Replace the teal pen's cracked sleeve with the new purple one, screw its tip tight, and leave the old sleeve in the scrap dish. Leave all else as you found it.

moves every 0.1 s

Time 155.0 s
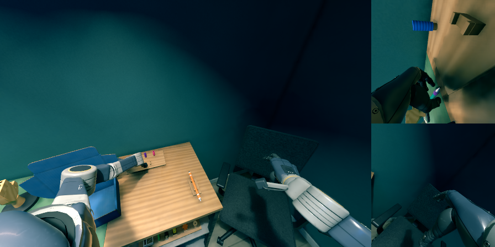C533 R586612327513591540528458586096t515488623i523606624m506606625r490540566l479539560e623593225 L387677374436566460550497414017t515476624i515431625m506457574r490460566l479461559e412597310 E518533

L500500499t500495500i500504500
Lt500496500i500504500
Lt500496500i500504500
Li500504500
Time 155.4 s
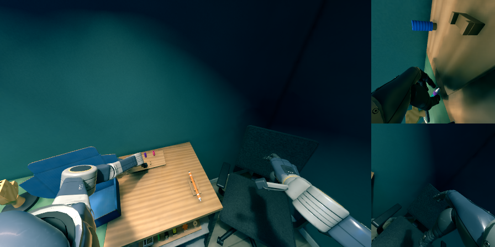C533 R586612327513591540528458586096t515488623i523606624m506606625r490540566l479539560e623593225 L387677374436566460550497414008t515469624i516436625m506457574r490460566l479461559e413597310 E518533

Lt500497500i500504500
Lt499496500i500505500
Li500505500
Lt499500500i500501500
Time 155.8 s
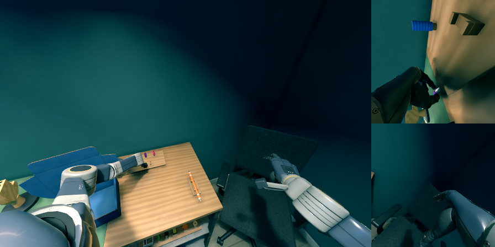C533 R586612327513591540528458586096t515488623i523606624m506606625r490540566l479539560e623593225 L387677374436566460550497414004t515467625i515440626m506457574r490460566l479461559e413597310 E518533

Lt501496498i501505498m500500499r500500499
Lt502491497i502509497m500500497r500500497l500500497
Lt502488496i502511496l501500497
Lm500500497r500500497
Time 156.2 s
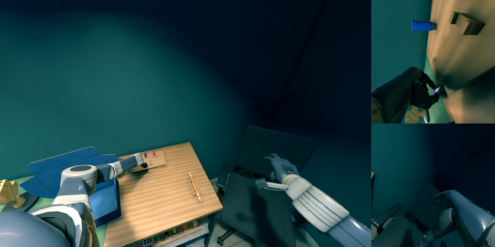C533 R586612327513591540528458586096t515488623i523606624m506606625r490540566l479539560e623593225 L387677374436566460550497414002t515466624i516441625m506457572r490460564l479461558e413597310 E518533

Lm500500497r500500497l501499498
Lm500500497l501500498
Lm500500497r500500497l500500498
L500500498500501500500m500500497r500500497l500500498
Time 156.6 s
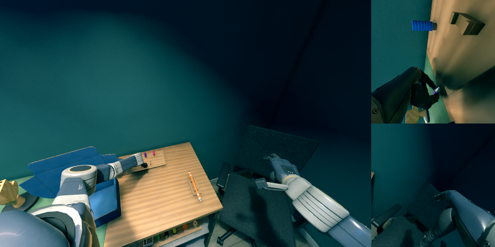C533 R586612327513591540528458586096t515488623i523606624m506606625r490540566l479539560e623593225 L387677374436566460550497414002t515466624i516442625m506456568r490460561l479460555e412597310 E518533

hold
L500499499t502490497m500500497r500499497l500499498
hold
hold
Lm500499498r500499499l500499499
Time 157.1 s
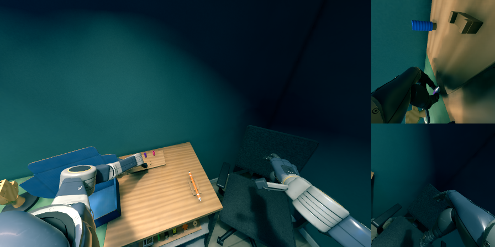C533 R586612327513591540528458586096t515488623i523606624m506606625r490540566l479539560e623593225 L387677374436566460550496413002t515465624i516442625m507456565r490459557l479459552e412597309 E518533

hold
L500498499
L501496499r499499499
L502494500
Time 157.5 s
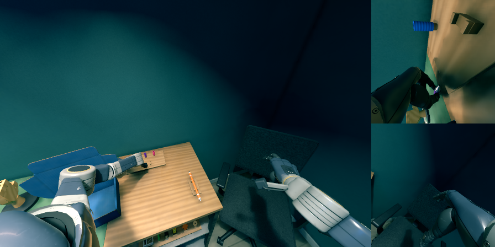C533 R586612327513591540528458586096t515488623i523606624m506606625r490540566l479539560e623593225 L387676374436566461550496413002t516465624i516442625m507455563r490458556l478458551e412597309 E518533

L503493500
L505492500
L506492501500499500500
L506494501
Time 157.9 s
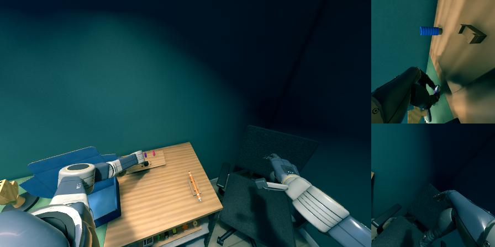C533 R586612327513591540528458586096t515488623i523606624m506606625r490540566l479539560e623593225 L389674375436566460550496413002t516465624i516442625m507455563r490458556l478458551e412595310 E518533

L506495501
L504495500
hold
hold
hold
